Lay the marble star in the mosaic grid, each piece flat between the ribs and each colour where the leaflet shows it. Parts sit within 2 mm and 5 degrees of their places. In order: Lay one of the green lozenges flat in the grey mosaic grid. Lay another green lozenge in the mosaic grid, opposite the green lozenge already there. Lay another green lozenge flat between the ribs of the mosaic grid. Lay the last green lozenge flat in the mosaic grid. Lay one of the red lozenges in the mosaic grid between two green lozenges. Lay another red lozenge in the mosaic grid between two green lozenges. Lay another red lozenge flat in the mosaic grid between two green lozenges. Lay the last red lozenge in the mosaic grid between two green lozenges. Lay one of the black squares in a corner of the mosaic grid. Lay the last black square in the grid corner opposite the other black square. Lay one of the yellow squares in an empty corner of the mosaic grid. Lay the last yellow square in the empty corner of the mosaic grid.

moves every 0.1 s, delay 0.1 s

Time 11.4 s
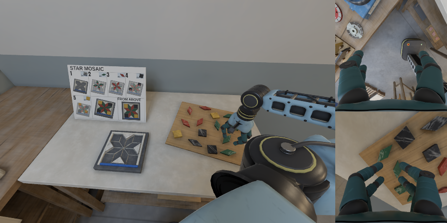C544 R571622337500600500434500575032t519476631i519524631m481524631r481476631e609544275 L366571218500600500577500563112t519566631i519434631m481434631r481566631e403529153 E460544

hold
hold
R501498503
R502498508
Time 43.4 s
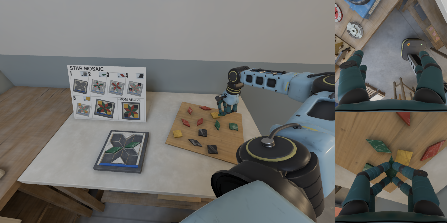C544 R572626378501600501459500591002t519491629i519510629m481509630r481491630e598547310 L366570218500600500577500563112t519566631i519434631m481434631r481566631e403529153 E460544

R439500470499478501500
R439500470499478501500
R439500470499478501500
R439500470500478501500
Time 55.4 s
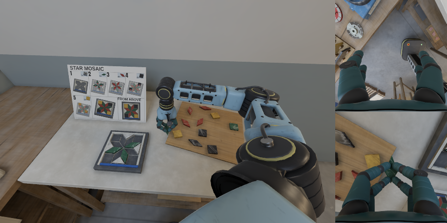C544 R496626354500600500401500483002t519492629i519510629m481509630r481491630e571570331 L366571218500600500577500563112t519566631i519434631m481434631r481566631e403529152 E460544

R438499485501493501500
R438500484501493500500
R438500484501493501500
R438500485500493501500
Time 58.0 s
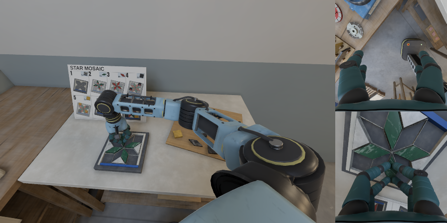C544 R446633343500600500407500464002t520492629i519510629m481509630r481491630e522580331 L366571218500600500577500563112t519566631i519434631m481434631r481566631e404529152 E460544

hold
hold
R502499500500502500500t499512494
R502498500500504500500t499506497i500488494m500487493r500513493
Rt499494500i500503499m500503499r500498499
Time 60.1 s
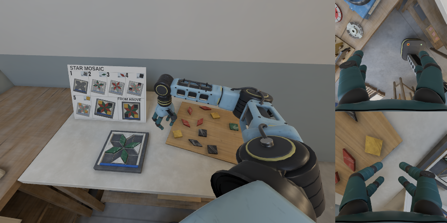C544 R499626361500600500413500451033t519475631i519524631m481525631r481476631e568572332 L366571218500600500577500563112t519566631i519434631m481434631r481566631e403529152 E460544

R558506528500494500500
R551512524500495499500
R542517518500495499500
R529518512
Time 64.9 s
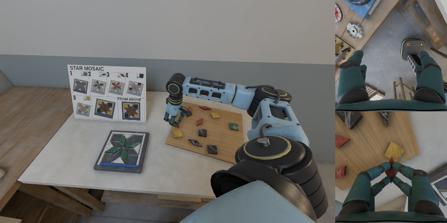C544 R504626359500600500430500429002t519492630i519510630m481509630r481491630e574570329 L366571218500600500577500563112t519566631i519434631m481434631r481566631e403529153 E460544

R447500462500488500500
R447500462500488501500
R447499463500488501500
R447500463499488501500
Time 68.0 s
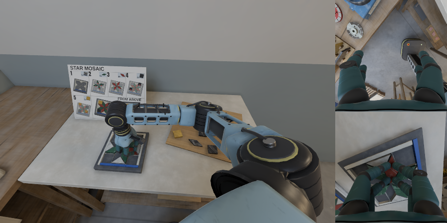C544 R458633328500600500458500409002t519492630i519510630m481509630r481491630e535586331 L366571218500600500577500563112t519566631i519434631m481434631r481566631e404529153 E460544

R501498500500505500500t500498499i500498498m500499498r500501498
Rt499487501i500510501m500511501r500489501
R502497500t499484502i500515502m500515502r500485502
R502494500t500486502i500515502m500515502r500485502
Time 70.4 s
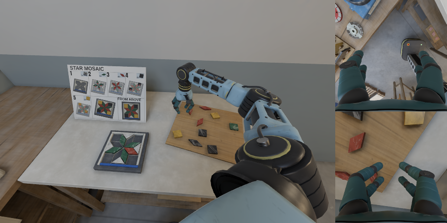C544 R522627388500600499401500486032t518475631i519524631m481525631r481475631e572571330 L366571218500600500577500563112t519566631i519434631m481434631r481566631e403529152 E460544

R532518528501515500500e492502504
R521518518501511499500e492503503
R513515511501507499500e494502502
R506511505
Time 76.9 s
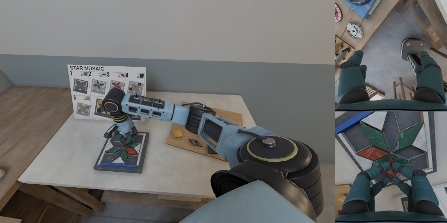C544 R454630342500600500410500544001t519491630i519509630m481509630r481490630e529587329 L366571218500600500577500563112t519566631i519434631m481434631r481566631e404529152 E460544

R502500500
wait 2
R502500500
R502502501
R502504501
R501505501
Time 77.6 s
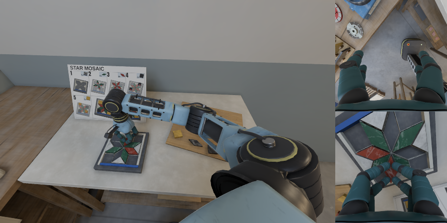C544 R454630342500600500410500544001t519491630i519509630m481509630r481490630e529587329 L366571218500600500577500563112t519566631i519434631m481434631r481566631e404529152 E460544

R501505500
R501505500
R501504500
hold
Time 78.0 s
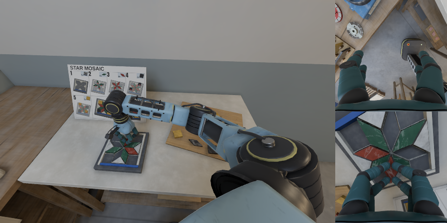C544 R454633342500600500410500544001t519491630i519509630m481509630r481490630e529588329 L366571218500600500577500563112t519566631i519434631m481434631r481566631e404529152 E460544

hold
hold
R502499500500503500500t500511494i500482490m500482490r500519490
R502499500500505500500t500501498i500495496m500495496r500506496
R501498500500505500500t500489501i500510501m500510501r500491501
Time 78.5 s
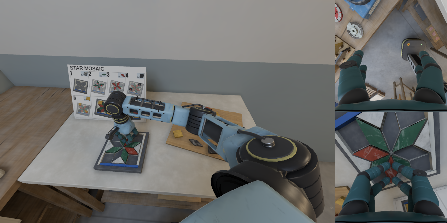C544 R454633342500600500411500546001t519491630i519509630m481509630r481490630e529588329 L366571218500600500577500563112t519566631i519434631m481434631r481566631e404529153 E460544

R501497500t499485502i500516502m500515502r500485501
R502493501t499485502i500517502m500516502r500484502
R505489501t500492501i500510501m500510501r500490501
R515484505500501500500m500504500r500496500
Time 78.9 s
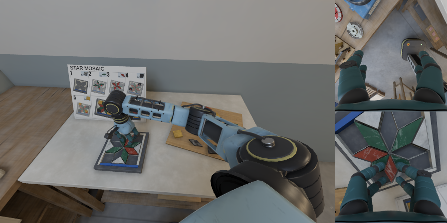C544 R454632342500600500413500549030t518476631i519523631m481522631r481477631e529587329 L366571218500600500577500563112t519566631i519434631m481434631r481566631e404529152 E460544

R527482509
R543486515500502500500
R555492520500503500500
R563497522500504500500
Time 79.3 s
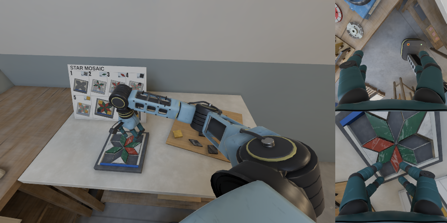C544 R461627345500600500413500550033t519475631i519524631m481524631r481475631e536586331 L366571218500600500577500563112t519566631i519434631m481434631r481566631e404529153 E460544

R565499523
R566499523500503499500
R565499524500503499500
R565499524500504499500
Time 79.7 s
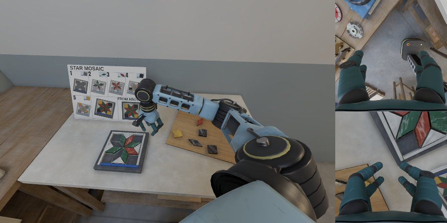C544 R482626352499600500415499553033t519475631i519525631m481524631r481475631e555584331 L366570218500600500577500563112t519566631i519434631m481434631r481566631e403529152 E460544

R565500524
R565500523500503500500
R565500523500503500500
R565499523500504499500
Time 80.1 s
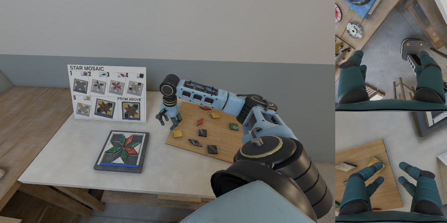C544 R505626361499600500417499556033t519475631i519525631m481524631r481475631e574576327 L366570218500600500577500563112t519566631i519434631m481434631r481566631e403529152 E460544

R564499522499504499500
R564502522500504499500
R562505522500503500500
R554511519500503500500
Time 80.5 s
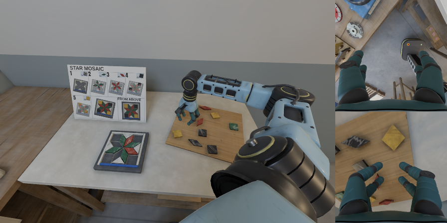C544 R527626369500600500420500560033t519475631i519525631m481524631r481475631e587562322 L366570218500600500577500563112t519566631i519434631m481434631r481566631e403529153 E460544

R544516515
R530518510500502499500
R519516506
R509512502
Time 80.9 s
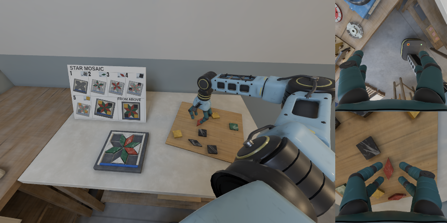C544 R543631375499600500422500562033t519475631i519525631m481524631r481475631e590554319 L366570218500600500577500563112t519566631i519434631m481434631r481566631e403529153 E460544

R504508500
R501505499
hold
R500501499
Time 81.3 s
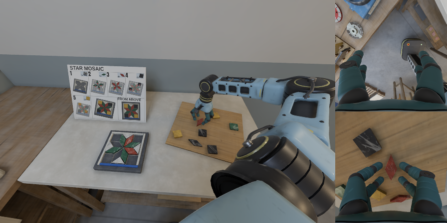C544 R545635375500600500422500563033t519475631i519525631m481524631r481475631e590555319 L366570218500600500577500563112t519566631i519434631m481434631r481566631e403529153 E460544

hold
hold
R500504499t500505500i500495500m500496500r500504500
R500507499
R500508499t500505500i500495500m500496500r500504500
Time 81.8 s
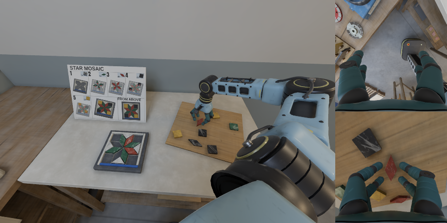C544 R545636375500600500422500563032t519476631i519524631m481524631r481476631e590555319 L366570218500600500577500563112t519566631i519434631m481434631r481566631e403529153 E460544

R500506500t500505500i500495500m500496500r500504500
Rt500505500i500495500m500496500r500504500
R501501499t500505500i500495500m500496500r500504500
R501500499t500505500i500495500m500496500r500504500
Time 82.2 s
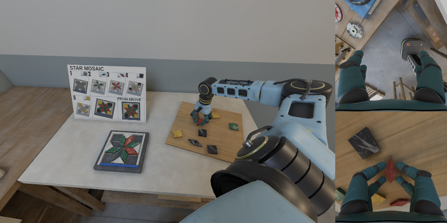C544 R545638375500600500422500563017t519483631i519517631m481518631r481481631e590557319 L366570218500600500577500563112t519566631i519434631m481434631r481566631e403529153 E460544

Rt500505500i500495500m500496500r500504500
Ri500495500m500496500r500504500
Rt500500499i500500499m500496500r500504500
Rt500502499i500498499m500500501r500500501
Rt500508497i500490496m500492497r500508497
hold
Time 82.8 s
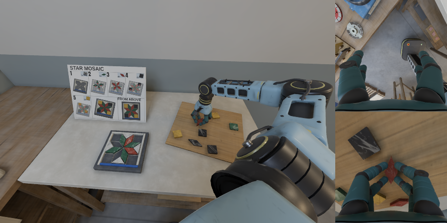C544 R545638375500600500422500563012t519486631i519515631m481514631r481485631e590557320 L366570218500600500577500563112t519566631i519434631m481434631r481566631e403529153 E460544

hold
hold
Rt500504499i500494498m500496498r500505498
Rt500505498i500492497m500494498r500506498
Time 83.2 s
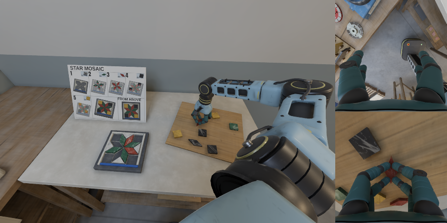C544 R545638376500600500422500563001t519491630i519509630m481510629r481490629e590557320 L366571218500600500577500563112t519566631i519434631m481434631r481566631e403529153 E460544

Ri500491497m500493497r500507497
Rt500506498i500490496m500492497r500508497
Rt500507497i500489495m500491496r500510496
Rt500508496i500487494m500489495r500511495
hold
R501500499t500510496i500485493m500487494r500513494
R501498499t500510495i500484492m500486493r500514493
R501494499t500511495i500483491m500485492r500516492
R499488499t499512495i500481491m500484492r500517492
R495478496t499509496i500485493m500487494r500513494
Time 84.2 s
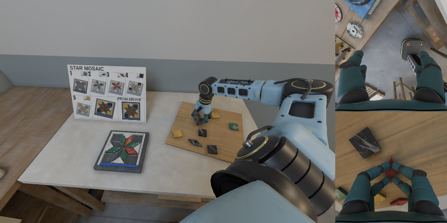C544 R545637375500600500422500563001t519492630i519509630m481510629r481490629e590555319 L366570218500600500577500563112t519566631i519434631m481434631r481566631e403529152 E460544

R488471492500499500500
R474472485500497500500
R459479478500496500500t500511494i500483491m500485492r500516492
R448488472500496500500t500513494i500480490m500482491r500518491
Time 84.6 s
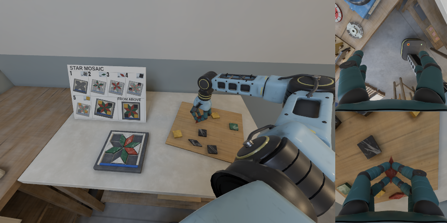C544 R541629373500600500421500562001t519491630i519509630m481510629r481490629e591553319 L366570218500600500577500563112t519566631i519434631m481434631r481566631e403529153 E460544

R444495470500497500500t499514493i500478488m500480489r500520489
R443498469500497501500t499512494i500481490m500483491r500517491
R443499469500496501500t499510495i500484492m500486493r500514493
R443499469500496501500t499509496i500485493m500487494r500513494
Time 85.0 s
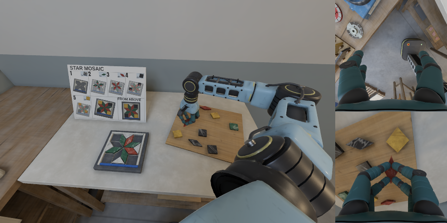C544 R520626362500600500418500558001t519492630i519509630m481510629r481490629e584567323 L366570218500600500577500563112t519566631i519434631m481434631r481566631e403529153 E460544

R443500469500496500500
R443500469500496500500
R443500469500496500500
R444499469500496501500
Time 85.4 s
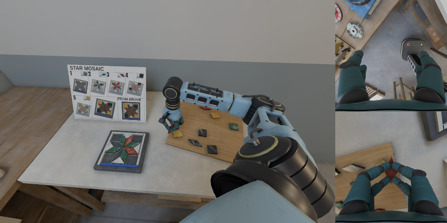C544 R502626353500600500416500554001t519492630i519509630m481510629r481490629e574578327 L366570218500600500577500563112t519566631i519434631m481434631r481566631e403529153 E460544

R444499469500497501500
R443499469500497501500
R443499469500496501500
R443499469500496501500t500510495i500484491m500486493r500514493
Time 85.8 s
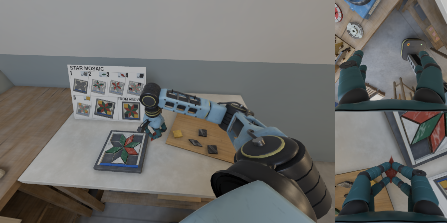C544 R480626342500600500414500551001t519492630i519509630m481510629r481490629e551588329 L366570218500600500577500563112t519566631i519434631m481434631r481566631e403529153 E460544

R444500469500496500500t500512495i500482490m500483492r500517492
R444500469500496500500t500513493i500479488m500481490r500519490
R445501470500496501500t499514493i500478487m500480489r500520489
R451503473
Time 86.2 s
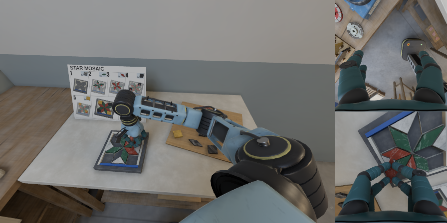C544 R463626333501600500412501547001t519492630i519509630m481510629r481490629e536591329 L366571218500600500577500563112t519566631i519434631m481434631r481566631e404529153 E460544

R460505477500498501500
R472506483500498501500
R481506490
R491506495
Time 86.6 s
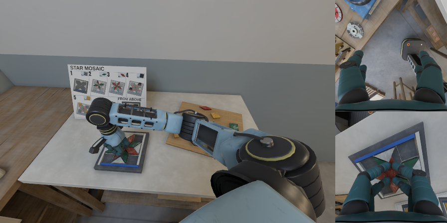C544 R447628324501600500410501544001t519492630i519509630m481510629r481490629e521591325 L366571218500600500577500563112t519566631i519434631m481434631r481566631e404529153 E460544

R497506498t499512494i500481490m500483491r500517491
R501505499t499509496i500485493m500487494r500513494
hold
hold
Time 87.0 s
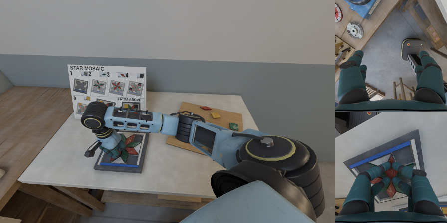C544 R445630323501600500410501543001t519492630i519509630m481510630r481490629e519591324 L366571218500600500577500563112t519566631i519434631m481434631r481566631e404529153 E460544

R501500500
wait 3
R502501500
R501502501500499500500
R501504501
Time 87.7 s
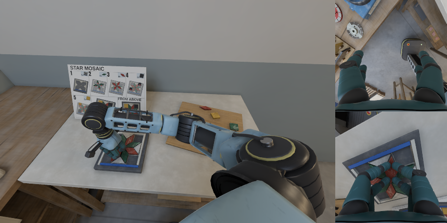C544 R444630323500600500410500543001t519492630i519509630m481510630r481490629e519592324 L366571218500600500577500563112t519566631i519434631m481434631r481566631e404529153 E460544

R501504501
R501505500
R501505500
hold
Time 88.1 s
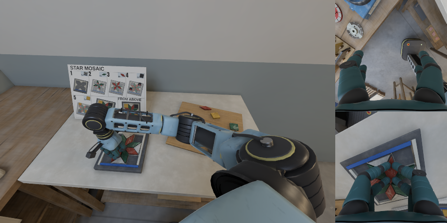C544 R444632324501600500410501543001t519492630i519509630m481510630r481490629e519592323 L366571218500600500577500563112t519566631i519434631m481434631r481566631e404529153 E460544

hold
R502500500
hold
hold
hold
